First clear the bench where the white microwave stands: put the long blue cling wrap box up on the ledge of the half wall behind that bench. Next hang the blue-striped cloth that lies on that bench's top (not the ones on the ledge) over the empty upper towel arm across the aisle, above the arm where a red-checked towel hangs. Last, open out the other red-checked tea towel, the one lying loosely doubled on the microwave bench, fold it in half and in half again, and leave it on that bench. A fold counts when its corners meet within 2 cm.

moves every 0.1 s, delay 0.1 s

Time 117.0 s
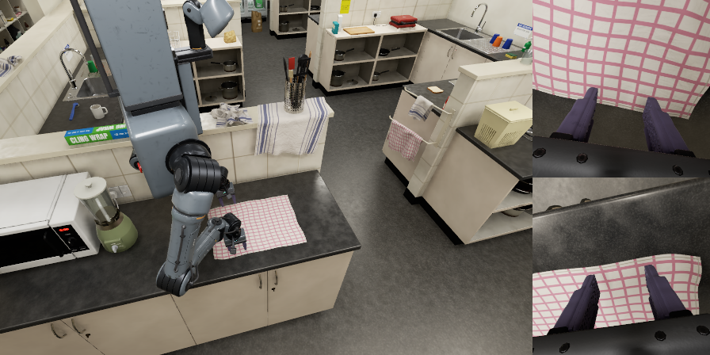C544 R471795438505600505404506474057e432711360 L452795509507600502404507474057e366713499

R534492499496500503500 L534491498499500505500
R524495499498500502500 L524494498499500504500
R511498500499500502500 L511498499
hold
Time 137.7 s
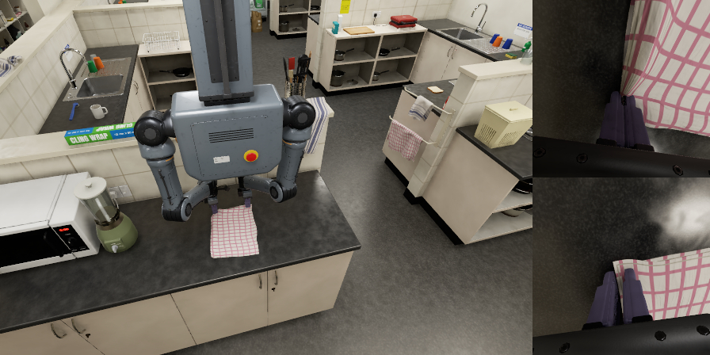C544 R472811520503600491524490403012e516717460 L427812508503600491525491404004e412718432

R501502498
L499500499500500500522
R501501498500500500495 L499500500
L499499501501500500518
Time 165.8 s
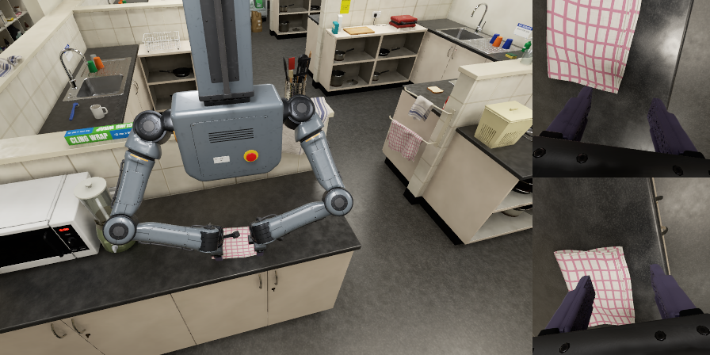C544 R491780433496597523514523404071e564690420 L447781427497597523514523404070e382692390

R502493499 L502493499
hold
hold
hold
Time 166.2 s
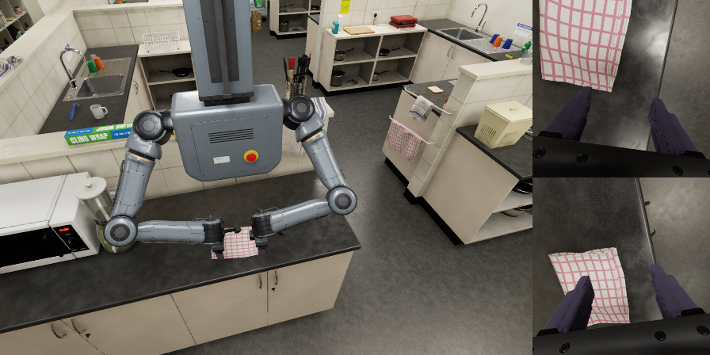C544 R492778432497598518514518403071e565689420 L448779427498598518514518403070e384691388

hold
hold
hold
hold
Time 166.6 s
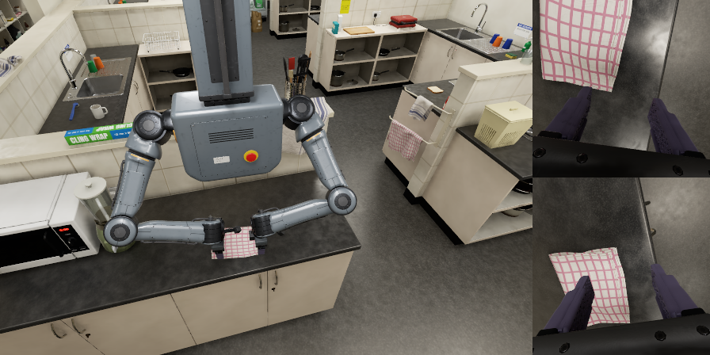C544 R492778432497598518514519403071e565689420 L448779427497598518514519403070e384691388

hold
hold
hold
hold
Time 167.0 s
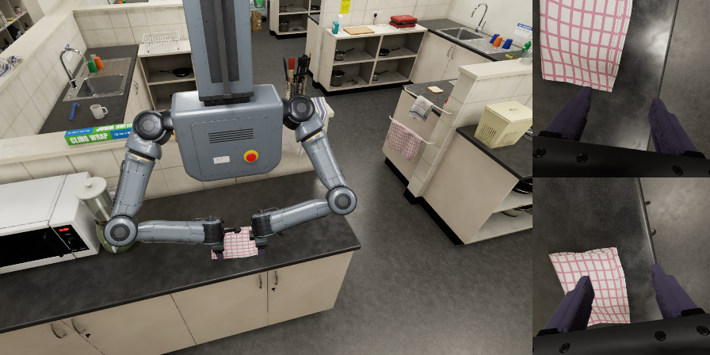C544 R492778432497598518514519403071e565689420 L448779427497598518514519403070e384691388

done
